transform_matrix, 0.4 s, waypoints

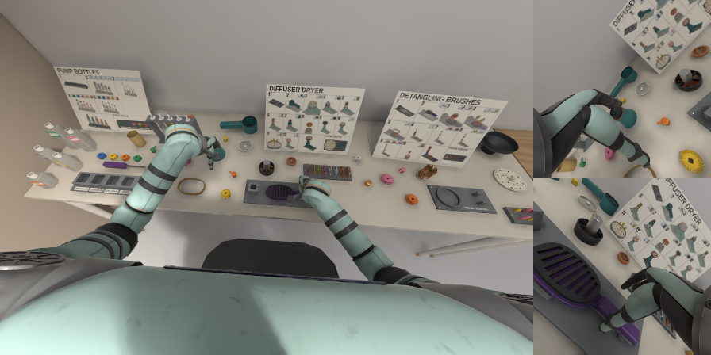R 414 -116 49, 2 1 -100, 100 1 2, 43, tips 13 1 106, 13 77 105, 5 36 62. L 452 221 204, -1 0 -100, -100 2 1, 81, tips 13 10 103, 18 -89 104, 3 -89 105. Base. Camera 68 5 722, 51 3 -86, 7 -100 0
right matrix: -0.013 1.000 0.025 0.414 1.000 0.013 0.014 -0.116 0.013 0.025 -1.000 0.049; gripper: 0.043; thumb: 0.013 0.001 0.106; index: 0.013 0.077 0.105; middle: 0.005 0.036 0.062
left matrix: -0.018 -1.000 -0.012 0.452 -1.000 0.018 -0.004 0.221 0.004 0.012 -1.000 0.204; gripper: 0.081; thumb: 0.013 0.010 0.103; index: 0.018 -0.089 0.104; middle: 0.003 -0.089 0.105
base: 0.000 0.000 0.000

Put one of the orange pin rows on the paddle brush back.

right matrix: 0.013 1.000 0.007 0.474 1.000 -0.013 0.003 -0.213 0.003 0.007 -1.000 0.059; thumb: 0.013 0.001 0.104; index: 0.013 0.073 0.105; middle: 0.005 0.037 0.062
left matrix: -0.018 -1.000 -0.013 0.452 -1.000 0.018 -0.003 0.220 0.003 0.013 -1.000 0.204
